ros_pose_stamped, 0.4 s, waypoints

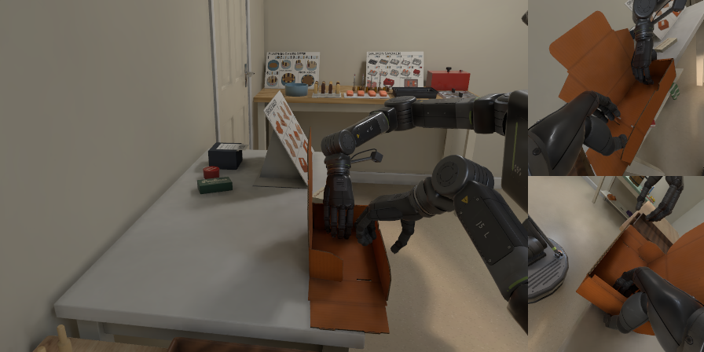R 450 -118 819, 0 -5 -100, -7 100 -5, 47, tips 15 16 124, 21 79 125, 4 77 125, -12 78 121, -27 81 110. L 381 115 914, 9 -17 -98, -84 51 -17, 36, tips 14 -21 124, 21 -72 125, 4 -73 125, -13 -73 122, -28 -75 109. Base. Camera 500 881 1330, 15 -93 -35, -99 -15 -1
right_pose: {position: {x: 0.4500, y: -0.1178, z: 0.8189}, orientation: {x: -0.036, y: 0.999, z: -0.024, w: 0.001}}
right_gripper: {position: 0.0474}
right_thumb: {thumb_x: 0.0150, thumb_y: 0.0156, thumb_z: 0.1241}
right_index: {index_x: 0.0210, index_y: 0.0788, index_z: 0.1253}
right_middle: {middle_x: 0.0039, middle_y: 0.0773, middle_z: 0.1254}
right_ring: {ring_x: -0.0123, ring_y: 0.0782, ring_z: 0.1214}
right_little: {little_x: -0.0271, little_y: 0.0805, little_z: 0.1095}
left_pose: {position: {x: 0.3808, y: 0.1151, z: 0.9141}, orientation: {x: 0.485, y: -0.869, z: 0.096, w: 0.001}}
left_gripper: {position: 0.0359}
left_thumb: {thumb_x: 0.0145, thumb_y: -0.0215, thumb_z: 0.1239}
left_index: {index_x: 0.0212, index_y: -0.0721, index_z: 0.1250}
left_middle: {middle_x: 0.0043, middle_y: -0.0726, middle_z: 0.1251}
left_ring: {ring_x: -0.0125, ring_y: -0.0731, ring_z: 0.1220}
left_little: {little_x: -0.0276, little_y: -0.0752, little_z: 0.1093}
base: {forward: 0.0000, left: 0.0000, turn_left: 0.000}

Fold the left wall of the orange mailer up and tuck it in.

right_pose: {position: {x: 0.4489, y: -0.1196, z: 0.8082}, orientation: {x: -0.036, y: 0.999, z: -0.036, w: -0.001}}
right_gripper: {position: 0.0517}
right_thumb: {thumb_x: 0.0152, thumb_y: 0.0153, thumb_z: 0.1243}
right_index: {index_x: 0.0210, index_y: 0.0847, index_z: 0.1263}
right_middle: {middle_x: 0.0030, middle_y: 0.0794, middle_z: 0.1264}
right_ring: {ring_x: -0.0122, ring_y: 0.0780, ring_z: 0.1213}
right_little: {little_x: -0.0270, little_y: 0.0801, little_z: 0.1094}
left_pose: {position: {x: 0.3743, y: 0.1205, z: 0.8831}, orientation: {x: 0.388, y: -0.919, z: 0.064, w: -0.031}}
left_gripper: {position: 0.0353}
left_thumb: {thumb_x: 0.0146, thumb_y: -0.0216, thumb_z: 0.1239}
left_index: {index_x: 0.0216, index_y: -0.0714, index_z: 0.1248}
left_middle: {middle_x: 0.0044, middle_y: -0.0724, middle_z: 0.1250}
left_ring: {ring_x: -0.0125, ring_y: -0.0729, ring_z: 0.1220}
left_little: {little_x: -0.0275, little_y: -0.0746, little_z: 0.1092}
